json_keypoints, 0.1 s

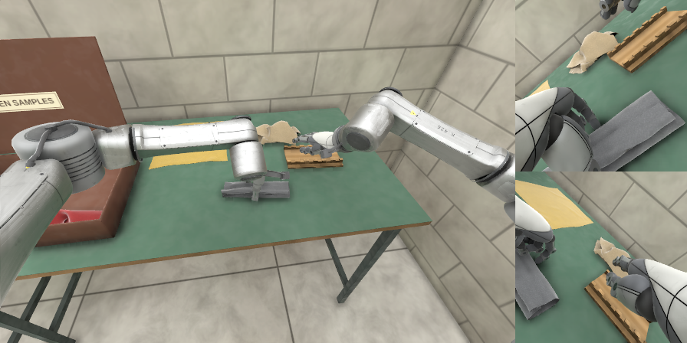R 614 -238 914, 5 0 -100, 96 26 5, 40, tips 30 104 101, 29 155 105, 5 166 110, -20 156 105. L 622 -67 831, 0 0 -100, -99 14 0, 42, tips 13 -11 129, 16 -91 130, 7 -47 80, -11 -43 71. Base. Camera 134 -11 1372, 72 -9 -69, -12 -99 0
{"right": {"points": [608.0, -237.5, 1034.2, 585.4, -245.6, 912.9, 643.1, -230.2, 915.9], "thumb": [30.4, 104.3, 100.7], "index": [29.0, 154.8, 104.7], "middle": [4.9, 165.8, 110.3], "ring": [-19.6, 156.1, 104.7]}, "left": {"points": [622.3, -66.9, 951.2, 591.8, -62.7, 831.2, 653.0, -71.3, 831.3], "thumb": [12.6, -11.1, 129.1], "index": [15.9, -90.9, 130.5], "middle": [6.8, -47.3, 79.7], "ring": [-10.6, -43.5, 71.2]}, "base": [0.0, 0.0, 0.000]}

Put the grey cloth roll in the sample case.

{"right": {"points": [608.5, -237.7, 1034.2, 585.6, -245.9, 912.9, 643.8, -230.3, 915.8], "thumb": [30.8, 104.2, 100.7], "index": [28.5, 155.4, 104.1], "middle": [5.2, 165.4, 110.5], "ring": [-19.3, 156.7, 105.2]}, "left": {"points": [622.8, -67.1, 946.7, 598.2, -63.6, 826.7, 647.0, -70.5, 826.6], "thumb": [14.7, -20.6, 121.9], "index": [16.4, -80.8, 123.3], "middle": [6.1, -47.3, 79.9], "ring": [-10.6, -44.2, 71.3]}}
